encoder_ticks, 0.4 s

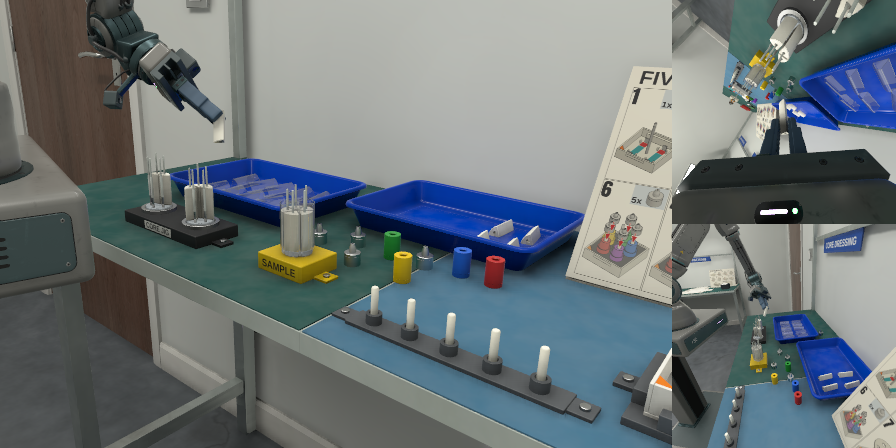R joints -48 37 5 119 121 -71 -61, 421 179 176, 42 -73 -53, 51 68 -53, 11. Torso joints 572. Base. Camera 71 -678 304, 53 79 -31, 83 -56 2
1499,2472,2100,3406,3425,1243,1359,11,572,0,0,2048

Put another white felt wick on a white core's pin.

1449,2484,2110,3297,3688,1173,1704,10,572,0,0,2048
